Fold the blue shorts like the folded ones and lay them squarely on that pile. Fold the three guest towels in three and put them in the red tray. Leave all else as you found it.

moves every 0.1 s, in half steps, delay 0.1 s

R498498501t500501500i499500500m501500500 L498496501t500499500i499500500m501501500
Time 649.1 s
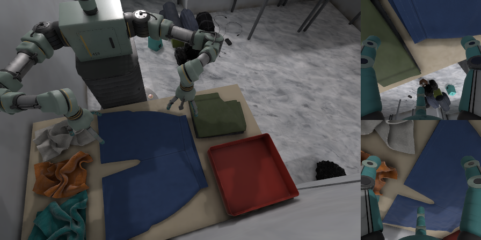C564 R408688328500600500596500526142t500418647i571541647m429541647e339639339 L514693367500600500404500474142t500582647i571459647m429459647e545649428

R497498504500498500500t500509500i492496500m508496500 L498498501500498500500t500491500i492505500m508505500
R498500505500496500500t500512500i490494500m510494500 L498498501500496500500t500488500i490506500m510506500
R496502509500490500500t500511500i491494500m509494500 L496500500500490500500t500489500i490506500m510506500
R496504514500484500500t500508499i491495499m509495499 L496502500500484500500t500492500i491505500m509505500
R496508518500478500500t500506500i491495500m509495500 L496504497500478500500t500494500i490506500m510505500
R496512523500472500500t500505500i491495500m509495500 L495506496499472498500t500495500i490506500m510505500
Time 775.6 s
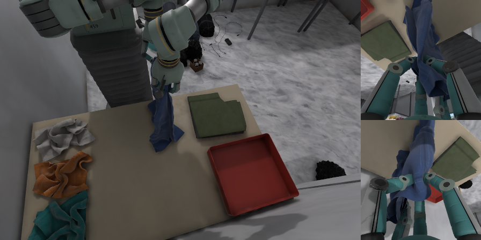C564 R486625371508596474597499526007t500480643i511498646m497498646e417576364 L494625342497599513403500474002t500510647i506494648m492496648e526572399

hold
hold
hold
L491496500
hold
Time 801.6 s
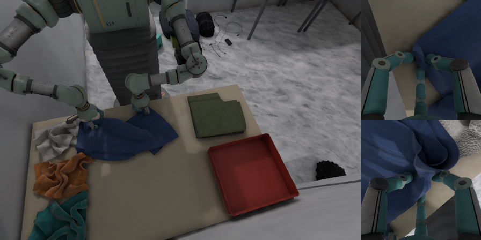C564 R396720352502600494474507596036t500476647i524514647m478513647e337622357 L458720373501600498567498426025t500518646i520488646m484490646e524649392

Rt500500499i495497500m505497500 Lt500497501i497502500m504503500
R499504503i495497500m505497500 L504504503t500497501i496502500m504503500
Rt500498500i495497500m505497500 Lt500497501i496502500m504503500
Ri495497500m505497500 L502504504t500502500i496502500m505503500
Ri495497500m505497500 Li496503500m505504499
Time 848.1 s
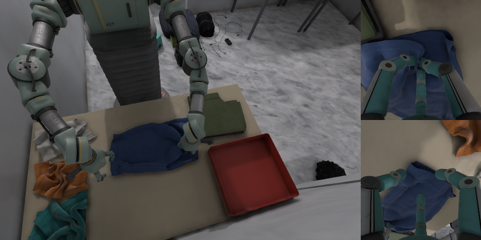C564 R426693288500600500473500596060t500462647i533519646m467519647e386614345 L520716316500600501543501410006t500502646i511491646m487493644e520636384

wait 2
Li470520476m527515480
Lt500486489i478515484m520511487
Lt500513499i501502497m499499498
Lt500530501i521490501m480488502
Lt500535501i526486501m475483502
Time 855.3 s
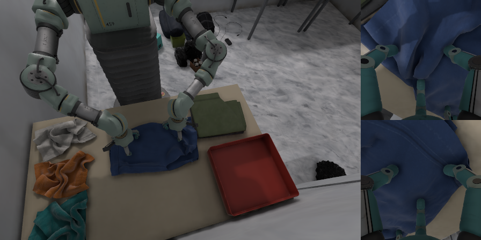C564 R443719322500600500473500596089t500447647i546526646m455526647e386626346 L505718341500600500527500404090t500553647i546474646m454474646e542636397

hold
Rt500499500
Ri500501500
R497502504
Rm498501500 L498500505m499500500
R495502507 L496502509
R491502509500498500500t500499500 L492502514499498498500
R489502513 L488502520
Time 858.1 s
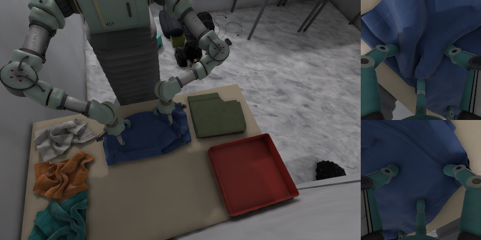C564 R432719335500600500462500593090t500447647i546526647m454527646e372623346 L491719364500600499538499408090t500553647i546474646m454474646e546640403

Ri501501499
Lm500497501
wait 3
R496500505t500504500i496498501m504499500 L500500504t500496500i496502500m503500500
R496494505t500512500i489494501m510494500 L500494504t500488500i489506500m510505500
R495484503 L500484504t500488500
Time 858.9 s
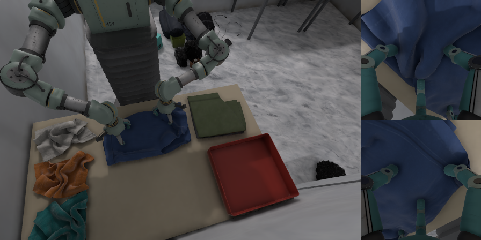C564 R432719335501600501462500593090t500447647i546526646m454527647e372623346 L491719364499600499538500408090t500553647i545474646m454474647e546640403

R495472503498498501500t500512500i490494500m510494500 L501474506t500488500i490506501m510506500
R496460502t500505500i496497500m504497500 L503464505501500497500t500495500i496502501m511506500
R497456506t500504500i496498500m505497500 L505458504t500495500i496502500m505503500
R497456506498500501500t500510498i487493497m513493497 L506458506502502499500t500496500i496502500m505503500
R493462508498502501500t500501500i498499500m503499500 L508462507t500494499i492505498m506503498
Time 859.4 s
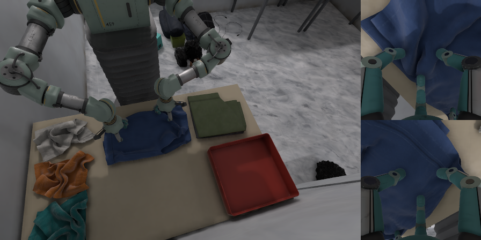C564 R431713336500600500462500592064t500461647i535520647m464520647e370619346 L491713365500600500538500408062t500539647i534480647m466481647e548637403

R490466507498504501500 L510466510500506500500t500485496i481511494m519511494
R486468512500508500500 L515470515500508500500t500499500i500501500m501500500
R482470517500510500500 L520472521500510500500t500503501i504498501
R477472521500510500500 L525474525500508500500t500508502
R473476526500508500500 L531476528500508500500
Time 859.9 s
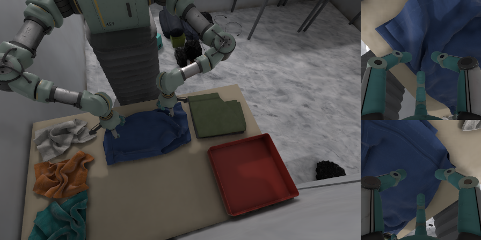C564 R428706338500600499465501594059t500462647i532519647m468519647e367614346 L494706367501600500534500406046t500532646i526485645m474485646e551632405

R470480528500508500500 L535478531500508500500
R470484528500508500500 L533484532500508500500
R473488526501508502500 L529486528500508500500
R479492520 L522492520
R486496512500504500500 L515494515502504499500
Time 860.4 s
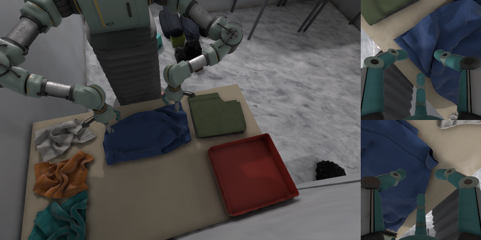C564 R422702343500600499471501596059t500462647i532519647m468519647e360611347 L501702373500600500528500404055t500535647i530483646m470482647e558628412

R492498507
L503498505
hold
hold
hold
R499504503500502500500t500502499i497498499m503498499 L498504501t500498500i498501500m503502500
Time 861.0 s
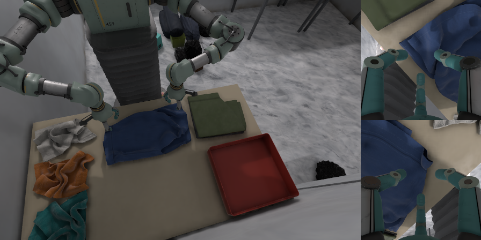C564 R421702344500600499473501596059t500462647i532519647m468519647e358611348 L503702375501600501526501404055t500536647i530483646m470482647e560627413

R497512504502504499500t500506499i492496498m508495498 L499512498498500501500t500493498i492504498m509505497
R496524505502508499500t500502499i497498499m503498499 L498524496t500497499i497501499m503502499
R496534505500512500500t500505499i494496498m507496498 L500534496t500492498i491505497m509505497
R495540507500514500500t500498501i503502501m497502501 L499540494t500502501i503498501m496498501
R495544507500514500500 L499542494m496498502
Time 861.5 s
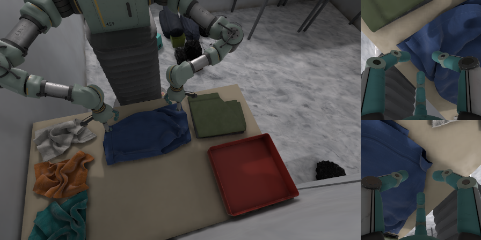C564 R420706345500600500477500597049t500466646i527516645m473516645e358614348 L503706374500600500526500404043t500531645i525485645m475485645e559630413

R495542507500516500500 L498542492i505497502
R496540505500514500500 L497540495498500501500
R497532506500512500500 L497532495
R497524504500508500500e503516501 L499524498
R497512504e504508500 L499512498
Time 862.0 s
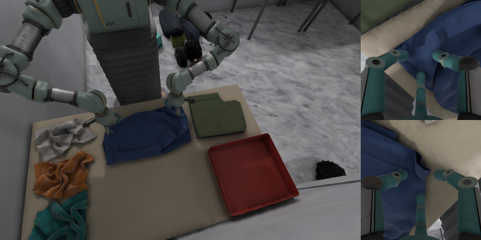C564 R419716346500600500488500599055t500464647i530518646m470518647e358622348 L503715373500600500526500404050t500533646i528484646m472484647e557636413

R498504501500502500500e506502499
R499498503
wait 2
R499498503
R499500503 L499500503
R499502503 L499502503
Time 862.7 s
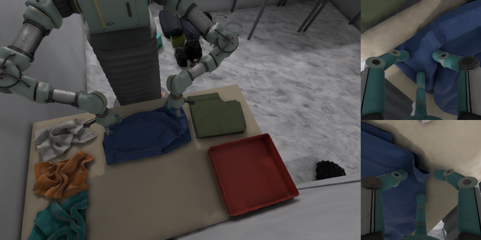C564 R419717346500600501490499600055t500464647i530518646m470518647e359623348 L503717372500600500526500404050t500533646i528484646m472484647e556637413

R499504503 L501504502
R498504501
R498504501
R499504503 L498502501
R499504503
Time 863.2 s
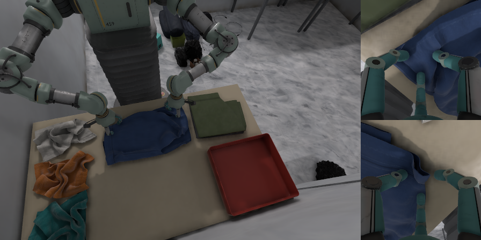C564 R419718346500600500490499600055t500464647i530518646m470518647e359624348 L503718372500600500526500404050t500533646i528483646m472484647e556637413

R499504503 L499504503
R501504502 L499504503t500501501
R499504503
R499504503 Li501500501
Rm499500500
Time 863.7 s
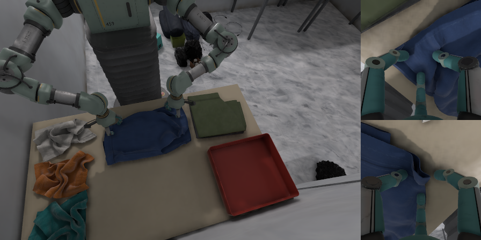C564 R419719346500600500490500600055t500464647i530518646m470518646e359624348 L503719372500600500526500404049t500532647i528483646m472484647e556638413

hold
Lt500502500
Lm500500499
hold
Rm498500500
Rt500505500i496498500m503497500 Lt500496500i496503500m503502500
hold
R499502503 Lt500496500i495503500
Rt500504500i496497500m504498500 L499502503t500495500i495503499m503502500
Rt500504500 Li495503500m503502500
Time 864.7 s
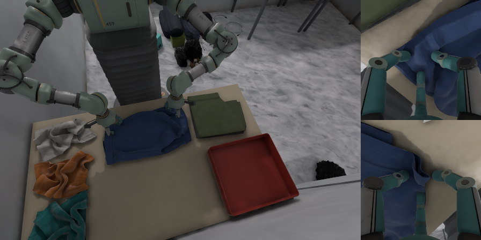C564 R419720346500600500490500600048t500468646i527516646m472516646e359624348 L503719372500600500526500404044t500530646i525485647m474485646e556638413

Rt500504500i496497500m504498500 Lt500495500m504502500
Rt500504500i496498500 Lt500495500i496503500
Rt500504500i496498500m504498500 Lt500495500i495503500m504502500
Rt500504500i496498500 Lt500495500i495503500m504502500
Rt500504500i496498500m504498500 Lt500495500i495503500m504502500
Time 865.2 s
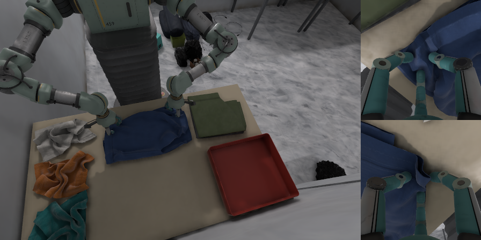C564 R419720346500600500490500600038t500473646i522513646m475514646e359624348 L503719372500600499526499404034t500524647i520488647m477487646e556638413

Rt500504500i496498500m504498500 Lt500494500i495503500m504503500
Rt500504500i496498500m504498500 Lt500494500i495503500m504503500
Rt500504500i496498500m504498500 Lt500494500i494503500m504503500
R497504504t500504500i496498500m504498500 Lt500499499i494504499m505503500
Rt500504500i496497500m504498500 Li494504499m505503500
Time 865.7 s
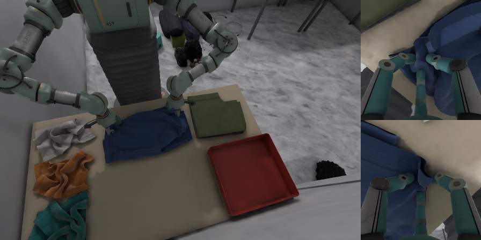C564 R419720346500600500490500600028t500478646i517510646m479512647e359624348 L503719372500600499526499404023t500519648i515491648m481489647e556638413

Rt500504500i496497500m505498500 Li493504499m506503499
R497502504t500504500i496497500m505498500 Li494504499m506504499
Rt500504500i496497500m505497500 L499502503i498501499m507503499
Rt500504500i495497500m505497500 Lt500499500m506503499
R496504502t500505500m506497499 Lm507503499
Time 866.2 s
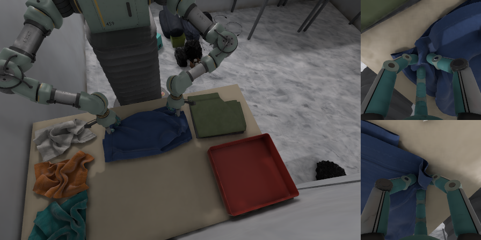C564 R420719346500600500490500600018t500482647i512507647m483510647e359624348 L503719372500600500526500404018t500521647i512494648m485492648e556638413

Rt500505500i494497499m506497499 Lt500495498i490505495m508504496
R495502503t500501500i494496499m506497499 Lt500484493i478512486m520511487
Ri494496499m506497499 Lt500475486i468518475m530517476
Ri494496499m507497499 Lt500476486i468517473m530516475
Ri493496499m503500499
